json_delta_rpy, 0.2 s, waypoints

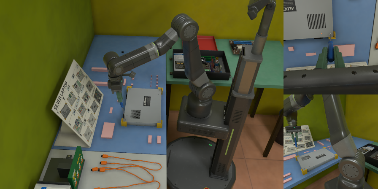R 466 255 175, -14 4 -99, -21 98 7, 13. Base. Camera 95 1314 1151, 18 -74 -65, -97 -24 0

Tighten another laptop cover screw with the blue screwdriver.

{"arm": {"position": {"x": -0.5, "y": 1.9, "z": 0.0}, "rotation": {"roll": 3.5, "pitch": -1.9, "yaw": 26.0}, "grip": 0.04}, "base": {"forward": -0.2, "left": 0.1, "turn_left": 0.0}}
